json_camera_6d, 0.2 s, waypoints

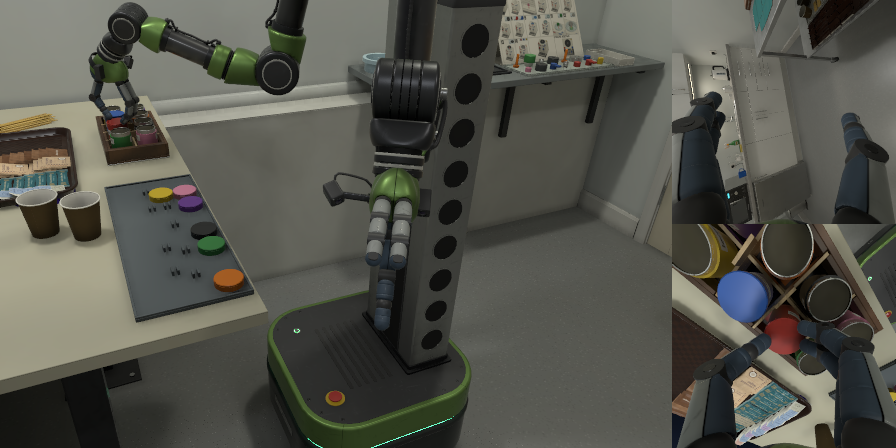R -540 -266 1384, -3 87 50, 97 15 -19, 29, tips 0 -23 144, 12 23 146, -12 25 146. L 51 68 598, -15 83 -54, 4 55 83, 126, tips 0 75 145, 12 -74 147, -12 -74 147. Base. Camera 1306, 3 -87 -50
{"right": {"position": [-0.540, -0.266, 1.384], "rotation": [0.234, -0.479, 0.846, 0.972, 0.146, -0.186], "gripper": 0.029, "thumb": [0.000, -0.023, 0.144], "index": [0.012, 0.023, 0.146], "middle": [-0.012, 0.025, 0.146]}, "left": {"position": [0.051, 0.068, 0.598], "rotation": [-0.988, -0.102, 0.120, 0.044, 0.552, 0.833], "gripper": 0.126, "thumb": [0.000, 0.075, 0.145], "index": [0.012, -0.074, 0.147], "middle": [-0.012, -0.074, 0.147]}, "base": [0.000, 0.000, 0.000]}

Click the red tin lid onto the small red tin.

{"right": {"position": [-0.537, -0.256, 1.389], "rotation": [0.234, -0.480, 0.846, 0.972, 0.132, -0.194], "gripper": 0.015, "thumb": [0.000, 0.000, 0.134], "index": [0.012, 0.003, 0.139], "middle": [-0.012, 0.004, 0.139]}, "left": {"position": [0.048, 0.068, 0.599], "rotation": [-0.987, -0.105, 0.125, 0.048, 0.546, 0.836], "gripper": 0.126, "thumb": [0.000, 0.075, 0.145], "index": [0.012, -0.074, 0.147], "middle": [-0.012, -0.074, 0.147]}, "base": [0.000, 0.000, 0.000]}
